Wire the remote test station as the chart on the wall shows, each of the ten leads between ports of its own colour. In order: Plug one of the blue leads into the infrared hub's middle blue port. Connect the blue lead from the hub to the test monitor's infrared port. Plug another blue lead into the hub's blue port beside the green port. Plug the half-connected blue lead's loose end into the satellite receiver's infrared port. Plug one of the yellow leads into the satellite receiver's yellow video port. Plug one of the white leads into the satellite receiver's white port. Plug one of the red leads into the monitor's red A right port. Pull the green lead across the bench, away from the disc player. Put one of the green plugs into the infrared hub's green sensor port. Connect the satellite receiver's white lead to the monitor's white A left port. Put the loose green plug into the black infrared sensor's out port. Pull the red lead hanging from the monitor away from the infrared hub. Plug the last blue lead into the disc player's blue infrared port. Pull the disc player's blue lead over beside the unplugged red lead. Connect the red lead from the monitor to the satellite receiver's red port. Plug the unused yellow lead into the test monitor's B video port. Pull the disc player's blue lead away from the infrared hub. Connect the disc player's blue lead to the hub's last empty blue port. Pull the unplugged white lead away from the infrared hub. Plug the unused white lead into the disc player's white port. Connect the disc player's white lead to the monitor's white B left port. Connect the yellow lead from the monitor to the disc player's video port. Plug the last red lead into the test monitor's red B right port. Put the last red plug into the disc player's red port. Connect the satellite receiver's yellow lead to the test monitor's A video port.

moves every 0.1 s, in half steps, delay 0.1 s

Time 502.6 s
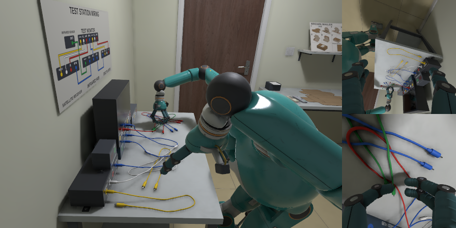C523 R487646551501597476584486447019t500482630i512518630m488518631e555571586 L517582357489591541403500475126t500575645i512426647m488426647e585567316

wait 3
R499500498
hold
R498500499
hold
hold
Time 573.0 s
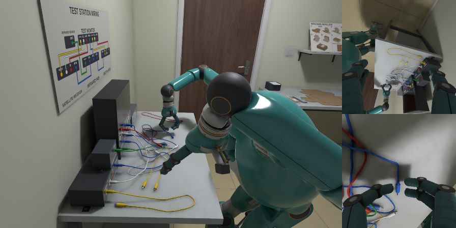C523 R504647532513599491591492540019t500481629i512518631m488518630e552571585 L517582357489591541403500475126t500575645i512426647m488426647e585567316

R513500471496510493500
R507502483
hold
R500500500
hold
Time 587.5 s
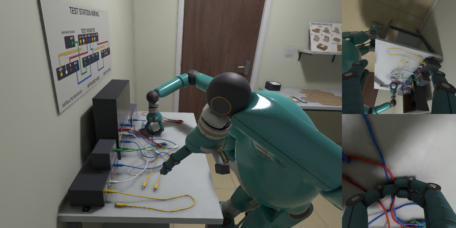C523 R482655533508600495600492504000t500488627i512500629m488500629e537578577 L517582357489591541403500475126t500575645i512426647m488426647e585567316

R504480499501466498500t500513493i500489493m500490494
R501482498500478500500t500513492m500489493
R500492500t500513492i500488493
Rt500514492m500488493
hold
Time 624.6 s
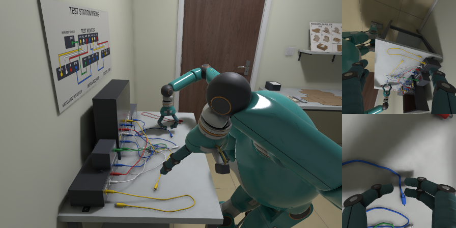C523 R502648542507600493599493511019t500481630i512518630m488517630e557570587 L517582357489591541403500475126t500575645i512426647m488426647e585567316

R521490444487464488500e469500486
R518496447489468488500
R515498457492476491500
R514500469495484494500
R508500481
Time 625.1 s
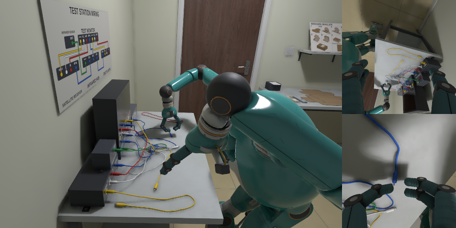C523 R507646529519597488591487540019t500481630i512518630m488517630e550570584 L517582357489591541403500475126t500575645i512426647m488426647e585567316

hold
hold
hold
R500492500501508498500
R498486499501516498500
R494486498500526500500
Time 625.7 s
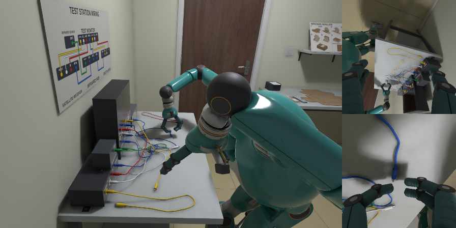C523 R508646527520597488591486539019t500481630i512518630m488517630e549571583 L517582357489591541403500475126t500575645i512426647m488426647e585567316

R492490498500530500500
R495506496500522500500
R497520497500510500500
R500516500500504500500
hold
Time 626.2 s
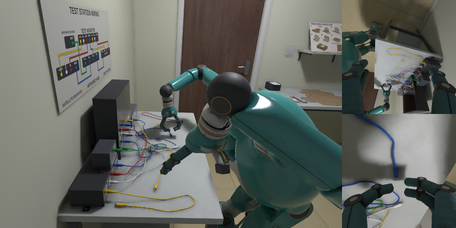C523 R506646526518597484597486521019t500481630i512518630m488517630e550571584 L517582357489591541403500475126t500575645i512426647m488426647e586567316

hold
hold
R498508514
R494518525498500499500
R494530525
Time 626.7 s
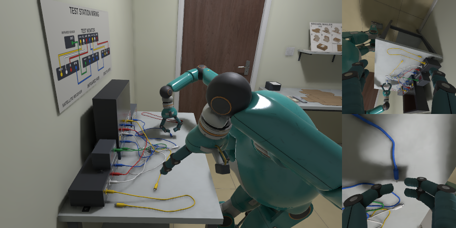C523 R506647528517597484597486520019t500481630i512518630m488517630e551571584 L517582357489591541403500475126t500575645i512426647m488426647e586567316

R496538520498500499500
R497536510
R499526502
R500512500
R502506501500500500500
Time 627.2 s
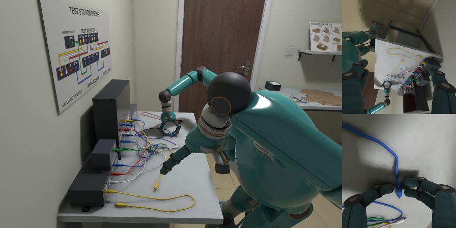C523 R505655532517597482597486520018t500482628i512518630m488517630e551573585 L517582357489591541403500475126t500575645i512426647m488426647e586567316

hold
Rt500498502
Rt500502502i500496500m500496500
Rt500503502i500495500m500495500
Ri500495500m500495500
Rt500503501i500495500m500495500
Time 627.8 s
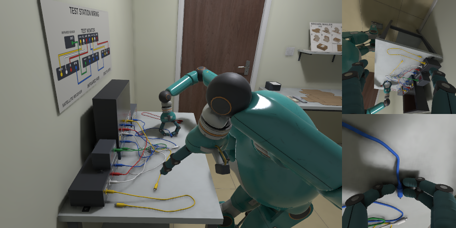C523 R504655532517597482597487520011t500485628i512514630m488513630e551573585 L517582357489591541403500475126t500575645i512426647m488426647e586567316

Ri500495500m500495500
Rt500502501i500495500m500499500
Rt500497501i500495500m500501500
Rt500499500i500500501m500499499
Rt500503498i500498498m500495497
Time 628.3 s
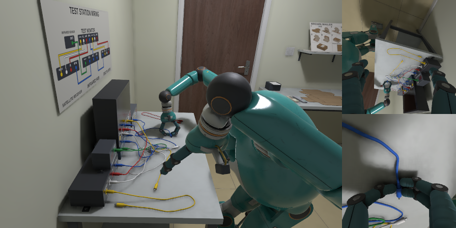C523 R505655532517597482597487520007t500486629i512509630m488512631e551573585 L517582357489591541403500475126t500575645i512426647m488426647e585567316

Rt500509496i500495497m500491496
R502502501t500512494i500492496m500490495
R502492501i500491496m500490495
R502482501t500511494m500489495
R500470500t500508496i500493497m500491496
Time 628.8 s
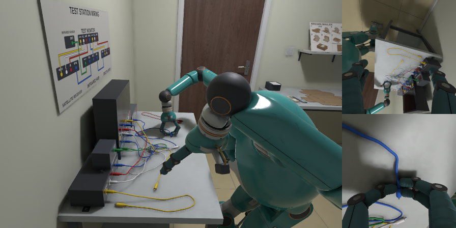C523 R505654532517597482597486520004t500488628i512508630m488510630e551573585 L517582357489591541403500475126t500575645i512426647m488426647e585567316

R498466499
R500478500
R500492500t500509495
hold
hold
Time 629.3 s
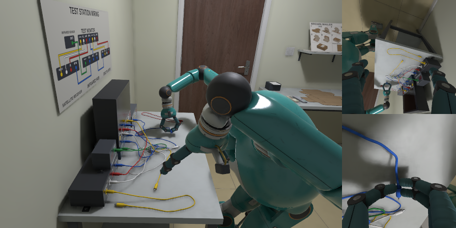C523 R505649532517597482597486520004t500488629i512508630m488510631e552571585 L517582357489591541403500475126t500575645i512426647m488426647e585567316

R498482499500510500500
R494460498500520500500
R489444501499532502500
R484438499499546502500
R475438494501560502500
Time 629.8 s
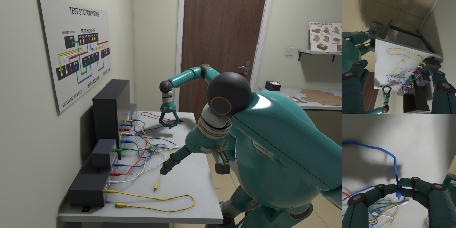C523 R503639532513597479599487501004t500488629i512508630m488510631e555569586 L517582357489591541403500475126t500575645i512426647m488426647e585567316

R463448491501570502500
R445476494501574502500i500493496m500491495e488490492
R430502498503578503500
R425516498503578503500
R425522498503578503500
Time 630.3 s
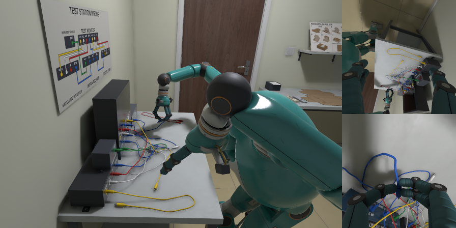C523 R488632530495597478577490437004t500488629i512508630m488510631e554566585 L517582357489591541403500475126t500575645i512426647m488426647e585567316

R425528498503576503500t500510494i500492496m500490495
R428534497503574503500t500511493i500491495m500489494
R436542497504566501500t500512492i500490494m500488493e449516474
R444546498502554501500e454512473
R449542497501538502500
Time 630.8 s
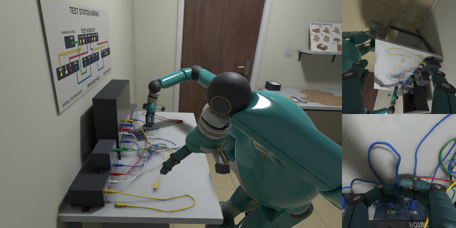C523 R469641530482598489521492403004t500488629i512508630m488510631e541570579 L517582357489591541403500475126t500575645i512426647m488426647e585567316

R452532498501524502500
R460520501502512501500t500511493i500492495m500489494
R468510501t500510494i500493496m500490495
R484504499t500509495m500491495
R496500501
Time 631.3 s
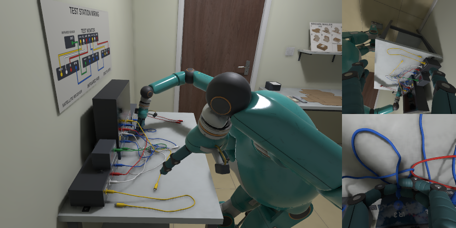C523 R458648530480598492505493400004t500488629i512508630m488510631e532574573 L517582357489591541403500475126t500575645i512426647m488426647e586567316

hold
hold
R494498498500502500500t500510494m500490495
R490498499t500511493i500492495m500489494
R487498500
R485498502
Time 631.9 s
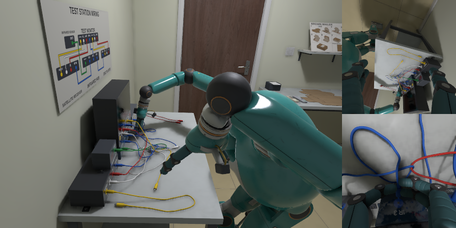C523 R456647530480598492504493400004t500487629i512508630m488509631e531575572 L517582357489591541403500475126t500575645i512426647m488426647e586567316

R487500500
R492500500
R492500500
R489500501
R487500500
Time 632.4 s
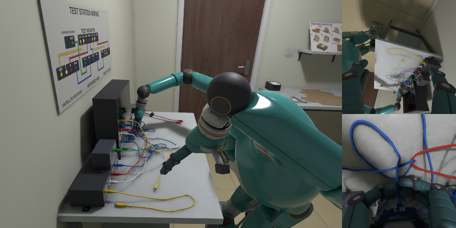C523 R453647530480598493504493400004t500487629i512508630m488509631e529575570 L517582357489591541403500475126t500575645i512426647m488426647e586567316

R484500499t500512493i500491495
R479500500t500514492i500490494m500487493
R479500500t500515490i500489493m500486491
R479498500t500516490i500488493
R481496501
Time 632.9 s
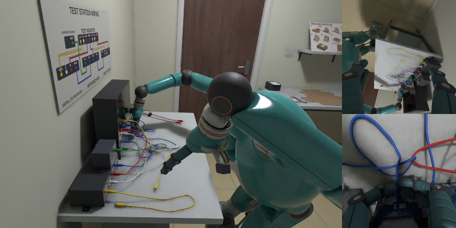C523 R451647530481598493504493400003t500488629i512508630m488510631e527576568 L517582357489591541403500475126t500575645i512426647m488426647e586567316

R494496500m500485491
R504498499
R504498499
Rt500514490m500486491
Rt500515490m500485491
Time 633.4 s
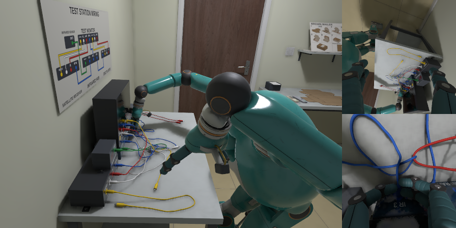C523 R450647530480598493504493400003t500488630i512508630m488510632e527576569 L517582357489591541403500475126t500575645i512426647m488426647e586567316

Rt500516489i500487492
Ri500488493
Rt500511492i500493495m500490493
Rt500501497i500502498m500500497
Rt500494500i500509500m500507499
Rt500493500i500510500m500508499
Rt500493501i500509501m500508500
Rt500497500i500504500m500504500
Ri500501500
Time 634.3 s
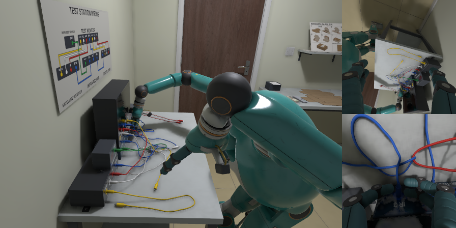C523 R450647530480598493504493400019t500481629i512518630m488517630e527576569 L517582357489591541403500475126t500575645i512426647m488426647e586567316

R502498501
R510484503
R520468502
R544460499501504498500e529470523
R570458498501512498500e545464530
R592456492501520498500
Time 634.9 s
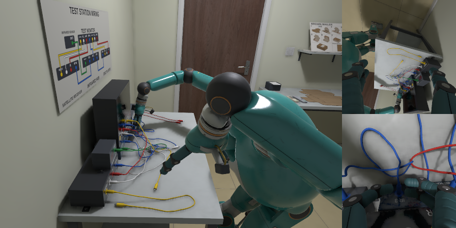C523 R456641530480598493503494400020t500481629i512518630m488518630e531573572 L517582357489591541403500475126t500575645i512426647m488426647e586567316

R609462485499526498500m500500501
R615470472499532498500
R613482459501536496500
R604494439502540494500
R592502423500542494500e476488482
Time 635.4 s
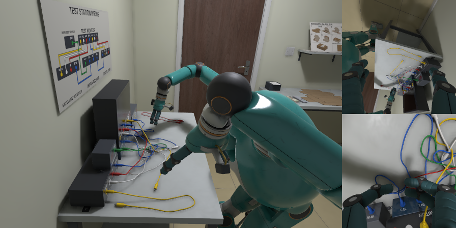C523 R485632524480598498477494403020t500481629i512518630m488518631e545566580 L517582357489591541403500475126t500575645i512426647m488426647e586567316

R570510406499540496500e441490459
R545516392499538496500
R515520388499536496500
R493518391499532498500
R485516406498524499500
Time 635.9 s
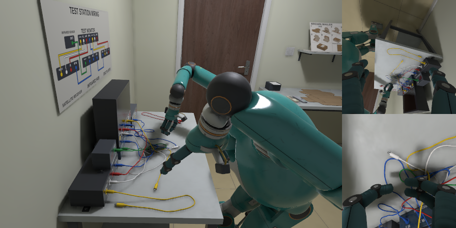C523 R501635498485599505443495418020t500481629i512518630m488518631e528565567 L517582357489591541403500475126t500575645i512426647m488426647e585567316

R482514421498516499500e445506421
R484510441498510499500
R490508457
R494506477
R498502493500500500500
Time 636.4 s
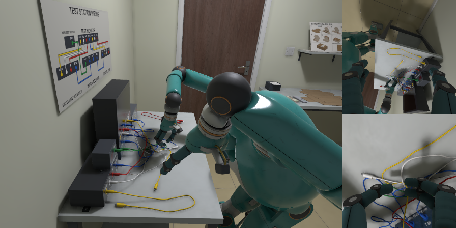C523 R497639478486599506432495427020t500481629i512518630m488518631e513567547 L517582357489591541403500475126t500575645i512426647m488426647e585567316

hold
hold
R497518503497500495500t500503500i500498500m500498499
R494540505497498491500i500499500m500497499
R492554506498498487500i500498501m500498500
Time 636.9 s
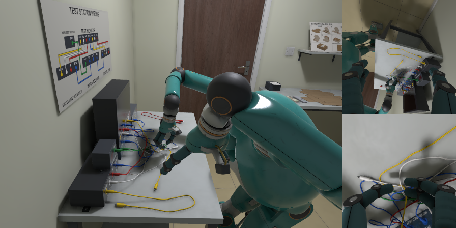C523 R496642477489599505431496427018t500482629i512517630m488517631e513569547 L517582357489591541403500475126t500575645i512426647m488426647e585567316

R493558504498498487500t500502499i500498499m500498499
R497548503498498493500t500499500i500500501m500499500
R499534502t500500501i500499500m500501500
R500516500m500501500
hold
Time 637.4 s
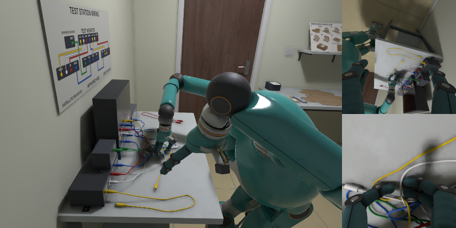C523 R495654478496600504432500426015t500483629i512516631m488515630e511577547 L517582357489591541403500475126t500575645i512426647m488426647e585567316

R500500500
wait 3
Rt500505500i500495500m500495500
hold
Rt500505500i500495500
Rt500504500i500495500m500495500
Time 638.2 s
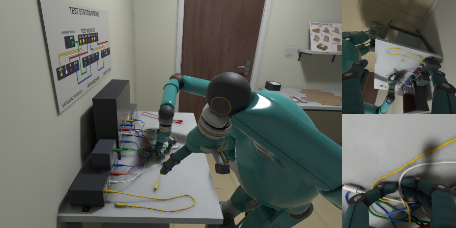C523 R495654478496600503432500426007t500488630i512512631m488512630e511578547 L517582357489591541403500475126t500575645i512426647m488426647e585567316

Rt500503500i500495500m500495500
Rt500504500i500495500m500495500
Rt500504500i500495500m500495500
Rt500505499i500494499m500495499
Rt500500499i500494499m500494499
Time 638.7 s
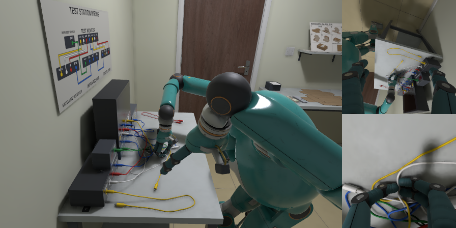C523 R495654478496600503432500426000t500491631i512506632m488507632e511578547 L517582357489591541403500475126t500575645i512426647m488426647e585567316

Ri500494498m500494499
Rt500502498i500498498m500496499
Rt500509495i500495496m500495496
Rt500514491i500490493m500492493
Rt500517487i500487491m500488491
hold
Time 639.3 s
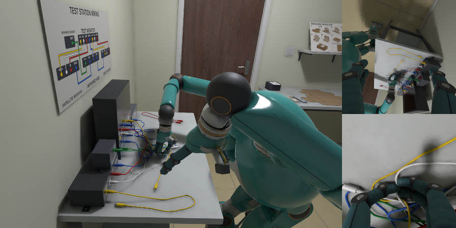C523 R495654478496600503432500426000t500492630i512504631m488504630e511578547 L517582357489591541403500475126t500575645i512426647m488426647e585567316

Rt500514490
R500494500
R500484500
R500482500
R500490500
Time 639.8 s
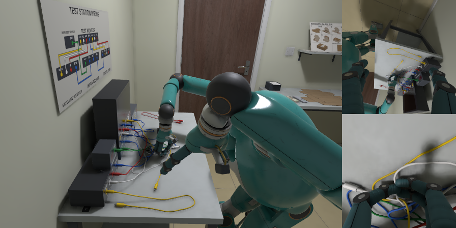C523 R495653478496600503433500426000t500495628i512501629m488503629e511577547 L517582357489591541403500475126t500575645i512426647m488426647e585567316

hold
hold
hold
hold
hold
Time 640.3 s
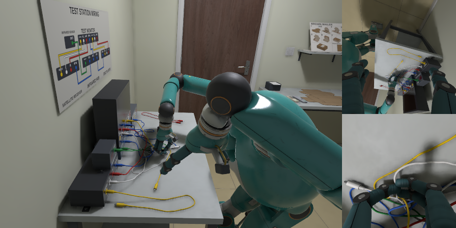C523 R495651478496600503432500426000t500495628i512501629m488503629e512576548 L517582357489591541403500475126t500575645i512426647m488426647e585567316

hold
hold
hold
hold
hold
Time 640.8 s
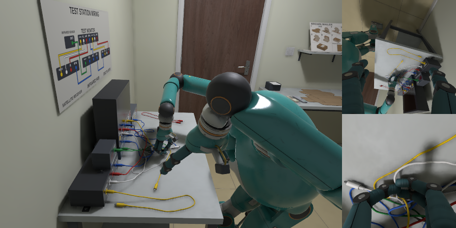C523 R495651478496600503432500426000t500495628i512501629m488503629e512576548 L517582357489591541403500475126t500575645i512426647m488426647e585567316

R515496498e501490498
R535494496
R552488493500502500500
R566484491500506500500
R568476489501516498500
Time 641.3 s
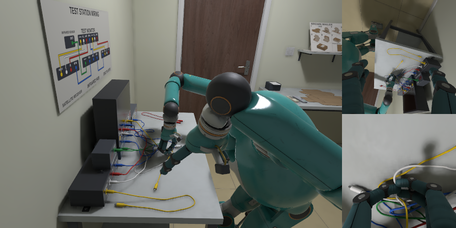C523 R502650477496600503432500427000t500495628i512501629m488503629e512574548 L517582357489591541403500475126t500575645i512426647m488426647e585567316

R567470485501526498500
R567470478500532500500
R561478470500536500500e487478461
R548504458500538500500
R534530450500536500500
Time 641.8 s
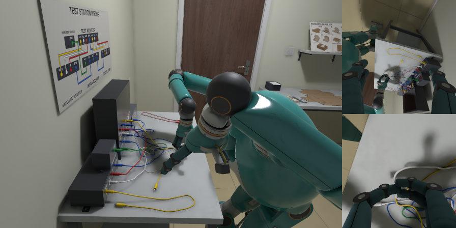C523 R521643472497600504416500445000t500495628i512501629m488503629e510570542 L517582357489591541403500475126t500575645i512426647m488426647e585567316

R521544450501528498500
R511544455500520500500
R507532464
R504518472500504500500
R502508486
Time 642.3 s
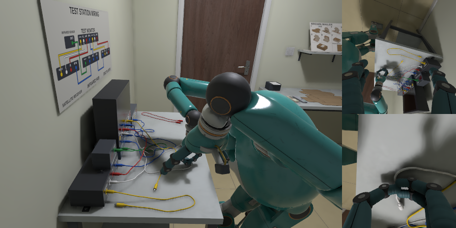C523 R527653459498600505406500466000t500495628i512501629m488503629e504576525 L517582357489591541403500475126t500575645i512426647m488426647e586567316

R501502496
R500500500
hold
Ri500490494m500490494
Rt500507494i500496496m500496496
Rt500495500i500507500m500506500
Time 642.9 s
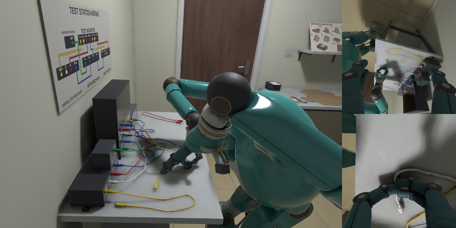C523 R527654457498600505406500467000t500495628i512501629m488503629e504577523 L517582357489591541403500475126t500575645i512426647m488426647e586567316

Rt500487501i500515501m500512501
Rt500486502i500516502m500515502
Rt500487502i500515502m500514502
Rt500495501i500510502m500510502
Rt500499500i500507501m500507501
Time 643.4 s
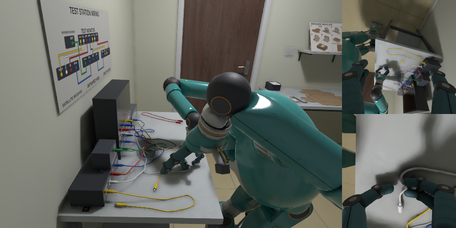C523 R527654457498600505406500467022t500480629i512520631m488520631e504577523 L517582357489591541403500475126t500575645i512426647m488426647e586567316

R500498500t500501500
R500486500499498502500i500501500m500501500
R499470502501496504500m500499500
R498454506504492507500i500498500m500497500
R498446514505488512500i500497499m500496499
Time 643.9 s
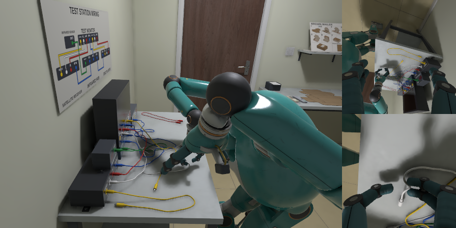C523 R527649458496600506406498465024t500481629i512523631m488523631e504575523 L517582357489591541403500475126t500575645i512426647m488426647e586567316

R488460538506486514500i500497499m500496499
R479480563507486517500i500497499m500496499e515468548
R479496569506488514500i500497500e519478556
R483508557503490511500
R488520534502494507500i500498501m500498500
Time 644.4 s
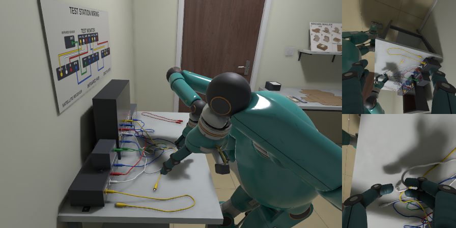C523 R522642471481598509412488453020t500481629i512518630m488518630e507566532 L517582357489591541403500475126t500575645i512426647m488426647e585567316

R495528515
R499520504502498501500
hold
hold
Rm500501500
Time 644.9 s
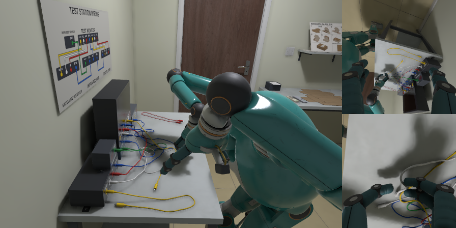C523 R521646474479597510414486451018t500481629i512517631m488516631e508569536 L517582357489591541403500475126t500575645i512426647m488426647e585567316

hold
R500500500500504500500
R500494500500514500500i500501499
R498488499500526500500
R494486500500544500500
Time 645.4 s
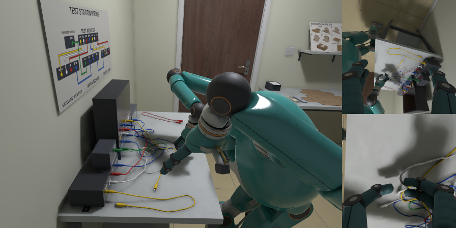C523 R521646475480597511411486457019t500481629i512517630m488517631e508568535 L517582357489591541403500475126t500575645i512426647m488426647e585567316

R487486502499558502500
R482490503499570502500
R482494505500578500500i500501501e501494498
R482498505500580500500
R480500504502580501500
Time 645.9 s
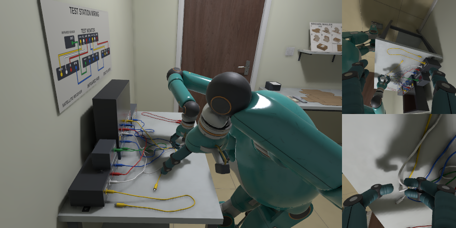C523 R517643476490597521403486519019t500481629i512517630m488518631e508567534 L517581357489591541403500475126t500575645i512426647m488426647e586567316

R480500504502580501500
R480498504499578502500
R479500506499578502500
R479500508500578500500e506498521
R479502508500570500500e507496519
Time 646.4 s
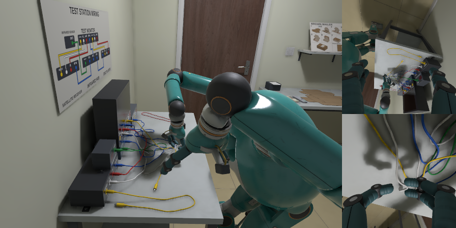C523 R512643477508597522443486581019t500481629i512518630m488518631e508569537 L517582357489591541403500475126t500575645i512426647m488426647e586566316

R482504505499560502500
R488514505499540502500
R495524503500522500500
R498516501i500500501m500499499
R498506499500502500500
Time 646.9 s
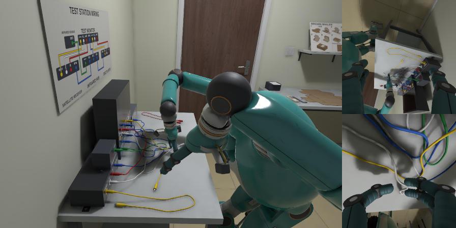C523 R509646478516597517480486597019t500481629i512518631m488518631e509570540 L517582357489591541403500475126t500575645i512426647m488426647e585567316

hold
hold
hold
Rm500495502
Rm500498504
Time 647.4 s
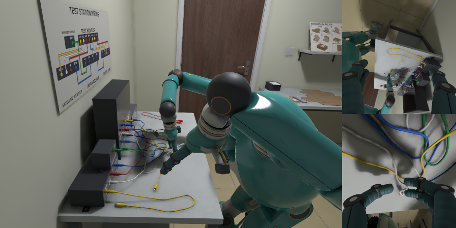C523 R509647478516597517481486597019t500481629i512517631m488517630e509570540 L517582357489591541403500475126t500575645i512426647m488426647e585567316

hold
Rm500502504
Rm500503504
Rm500504504
Rm500504504
